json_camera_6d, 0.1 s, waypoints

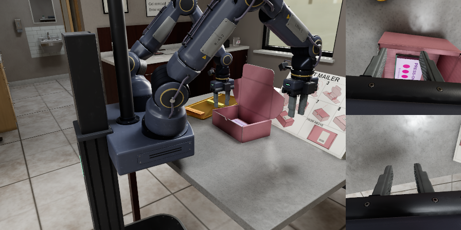R 425 -9 903, 4 93 37, 91 -19 37, 35. L 242 -55 1304, 4 93 37, 90 -20 40, 55. Base. Camera 545, -4 -93 -37
{"right": {"position": [0.425, -0.009, 0.903], "rotation": [-0.417, -0.322, 0.850, 0.908, -0.189, 0.374], "gripper": 0.035}, "left": {"position": [0.242, -0.055, 1.304], "rotation": [-0.444, -0.314, 0.839, 0.895, -0.198, 0.399], "gripper": 0.055}, "base": [0.000, 0.000, 0.000]}

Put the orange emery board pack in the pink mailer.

{"right": {"position": [0.425, -0.009, 0.903], "rotation": [-0.414, -0.321, 0.852, 0.909, -0.189, 0.370], "gripper": 0.035}, "left": {"position": [0.168, -0.079, 1.398], "rotation": [-0.520, -0.297, 0.801, 0.853, -0.224, 0.471], "gripper": 0.055}, "base": [0.000, 0.000, 0.000]}
